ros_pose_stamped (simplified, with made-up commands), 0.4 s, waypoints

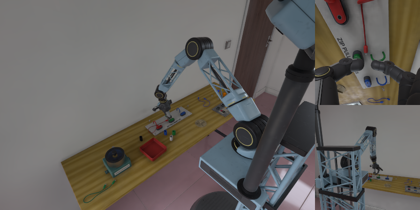R 754 -51 68, 4 -23 -97, 96 -26 10, 14, tips 0 -20 158, 30 125 157, 0 18 160, -30 125 157. Base. Camera -171 717 1051, 65 -48 -59, -62 -79 -5
pose: {position: {x: 0.7536, y: -0.0505, z: 0.0678}, orientation: {x: 0.792, y: 0.599, z: -0.054, w: 0.102}}
gripper: {position: 0.0138}
thumb: {thumb_x: 0.0000, thumb_y: -0.0195, thumb_z: 0.1580}
index: {index_x: 0.0303, index_y: 0.1247, index_z: 0.1570}
middle: {middle_x: 0.0000, middle_y: 0.0176, middle_z: 0.1600}
ring: {ring_x: -0.0303, ring_y: 0.1245, ring_z: 0.1572}
base: {forward: 0.0000, left: 0.0000, turn_left: 0.000}

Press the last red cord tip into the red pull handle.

pose: {position: {x: 0.7543, y: -0.0476, z: 0.0517}, orientation: {x: 0.778, y: 0.601, z: -0.095, w: 0.155}}
gripper: {position: 0.0135}
thumb: {thumb_x: 0.0000, thumb_y: -0.0194, thumb_z: 0.1580}
index: {index_x: 0.0303, index_y: 0.1247, index_z: 0.1571}
middle: {middle_x: 0.0000, middle_y: 0.0173, middle_z: 0.1598}
ring: {ring_x: -0.0303, ring_y: 0.1249, ring_z: 0.1569}
